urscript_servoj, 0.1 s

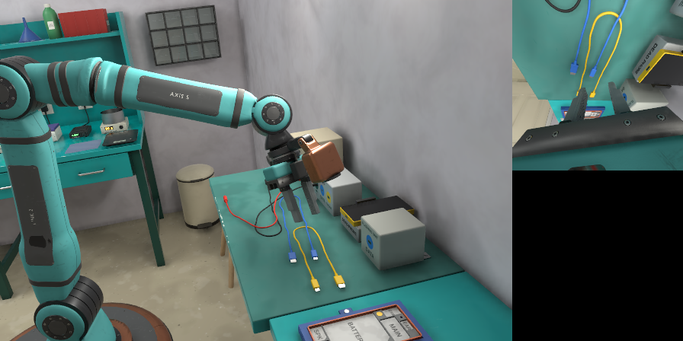R joints 14 0 107 -23 59 63, 667 -227 92, 17 -39 -91, 92 39 0, 39. Camera 430 -987 529, 17 91 -38, 97 -22 -10
servoj([0.2431, 0.0011, 1.8665, -0.3994, 1.0354, 1.0917])
rq_move(164)

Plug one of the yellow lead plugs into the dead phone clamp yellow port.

servoj([0.3376, 0.0419, 1.8295, -0.4448, 1.1082, 1.2936])
rq_move(159)
